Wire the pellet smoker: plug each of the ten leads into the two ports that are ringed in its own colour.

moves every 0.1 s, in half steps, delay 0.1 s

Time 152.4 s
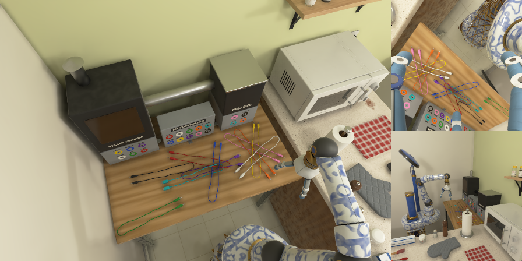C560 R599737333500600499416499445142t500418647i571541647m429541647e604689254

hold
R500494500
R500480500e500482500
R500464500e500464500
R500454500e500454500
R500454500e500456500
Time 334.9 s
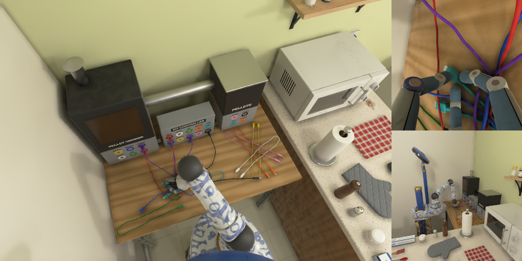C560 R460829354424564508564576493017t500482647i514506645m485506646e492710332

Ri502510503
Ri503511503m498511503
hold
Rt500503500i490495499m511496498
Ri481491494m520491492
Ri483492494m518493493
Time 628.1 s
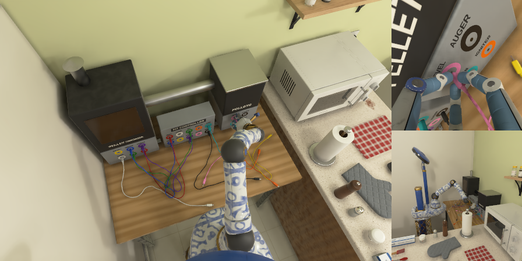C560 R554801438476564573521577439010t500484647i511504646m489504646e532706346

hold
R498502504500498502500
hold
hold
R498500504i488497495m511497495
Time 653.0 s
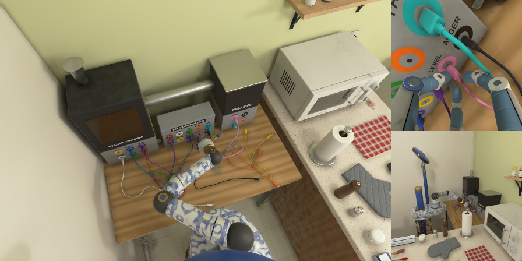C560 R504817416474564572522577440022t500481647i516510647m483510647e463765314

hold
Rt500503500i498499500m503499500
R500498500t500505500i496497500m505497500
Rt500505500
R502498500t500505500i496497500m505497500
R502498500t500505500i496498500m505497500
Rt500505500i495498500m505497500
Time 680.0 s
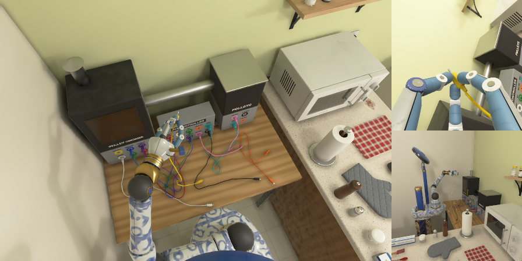C560 R478681361535506593498600494010t500484647i511503646m489503646e460741252

R392574471486488505500e510516467
R394578471486488503500e510520469
R398582473486488503500
R400586473484488505500
R404588474484486505500
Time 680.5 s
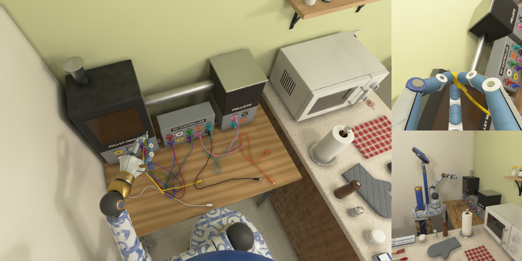C560 R448702354525518595496598483010t500484647i511503646m489503646e461749245

R407590474484486503500
R413594474482486503500
R415600478480484503500
R421604483480484503500
R429610487480484503500
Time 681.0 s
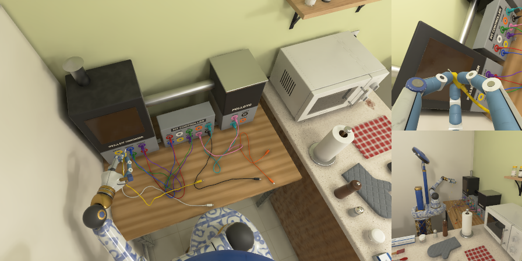C560 R423727347513533594496595468010t500484647i511503646m489503646e462755243

R436616492480482503500
R448622501478482501500
R463624510476482500500
R477628521476480500500
R484626531478480501500e500528506
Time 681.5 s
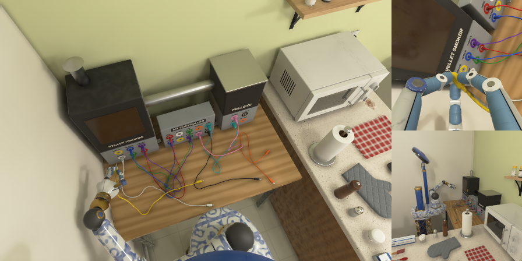C560 R407759346499549587501587451010t500484647i511503646m489503646e463762242

R485624543478478499500
R482616563482478497500
R477600579486478499500
R472576586492478499500
R472550584498478502500e480504567
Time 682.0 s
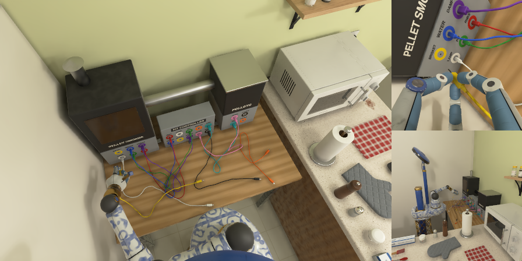C560 R401791359484563576513577438010t500484647i511503646m489503646e460767249

R479530569500482502500
R487518551500488502500
R492508528
hold
R500498500502498500500
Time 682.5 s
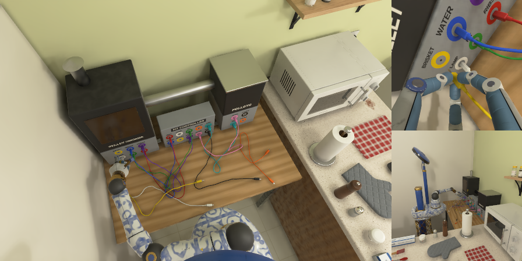C560 R395800375475565572521576439010t500484647i511503646m489503646e457767263

hold
hold
R497496510498500500500
R497494518
R497492522498500500500
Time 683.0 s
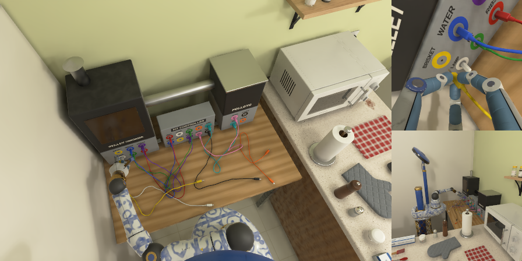C560 R395800376474564572521577439010t500484647i511503646m489503646e456767263

R497492520498500498500
R497496516
R495500514
R495500510
R497500508
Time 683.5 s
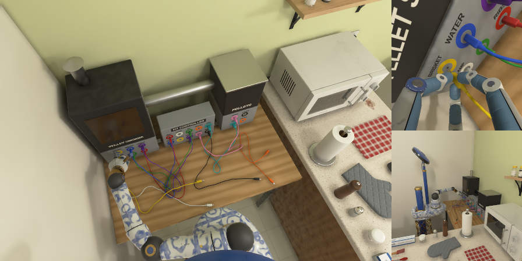C560 R394799380475566571522576438010t500484647i511503646m489503646e455765269

R497500508
R497500510500500502500
R497498512500496504500
R497498512
R495500512500502498500
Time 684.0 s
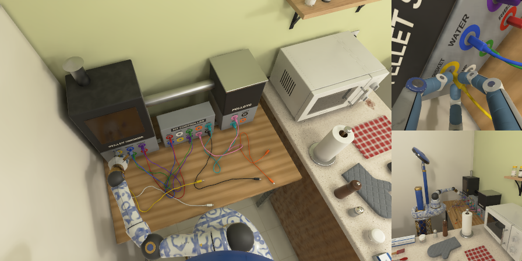C560 R393799382474565571522576438010t500484647i511505646m489504646e455765271

R493502510500508496500
R498502506
R502502506500498500500
R501502508500496502500
hold
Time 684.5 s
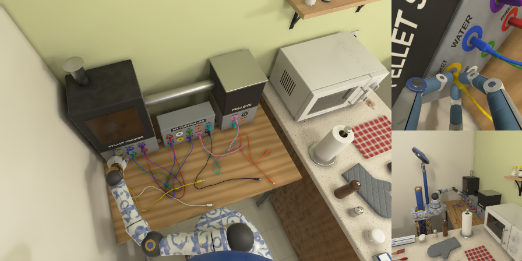C560 R392799383476566571522575438011t500484647i511506646m489505646e455765273

hold
R500502502i488496494m512496494
R502502500i496499498m505499498
Rt500499500i500501500m500501500
R502500500t500498500i501501500m499501500
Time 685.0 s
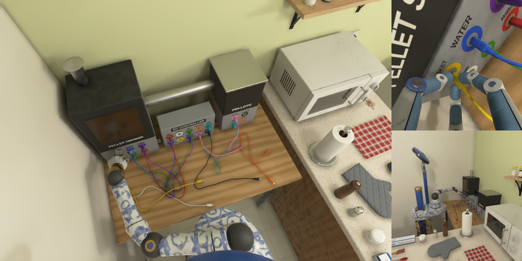C560 R393799383475566571522576438012t500484647i512506646m488505647e455764272

R503500490t500497500i501501500m499501500
R505500480502500500500t500497500i502501500m499501500
R508498476t500497500i503502500m498502500
R507496480502500500500t500499500
R503498488i502502500m498502500
